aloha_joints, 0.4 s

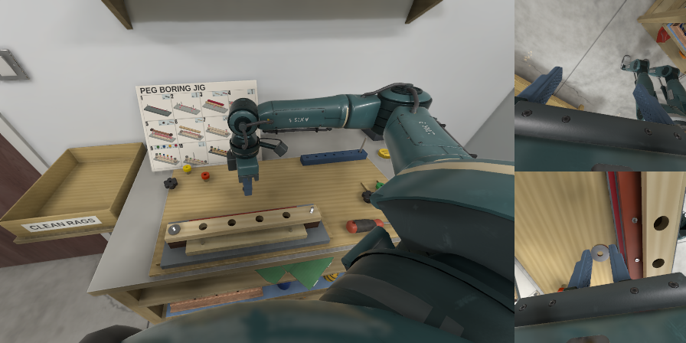R joints 86 58 -91 113 -94 87 -8, 421 -249 103, 0 -1 -100, -89 45 -1, 27. L joints 47 113 -32 107 111 -102 4, 271 514 289, 0 0 -100, 0 -100 0, 110. Torso joints 425. Base. Head -36 42. Camera 97 -49 500, 60 -44 -67, -59 -81 0
[0.826, 1.980, -0.557, 1.876, 1.933, -1.773, 0.077, 1.00, 1.508, 1.012, -1.590, 1.966, -1.636, 1.519, -0.144, 0.24, 0.425, 0.000, 0.000, 0.000, -0.626, 0.731]

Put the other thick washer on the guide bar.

[0.826, 1.980, -0.557, 1.877, 1.932, -1.772, 0.077, 1.00, 1.511, 1.344, -1.558, 2.258, -1.611, 1.550, -0.187, 0.00, 0.425, 0.000, 0.000, 0.000, -0.625, 0.731]
